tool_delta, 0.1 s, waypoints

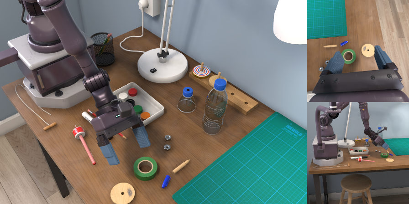R -59 584 426, 41 67 -62, -74 -15 -65, 82. Camera 691, 0 70 71, 100 0 0

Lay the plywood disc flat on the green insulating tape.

R477531536485500532500
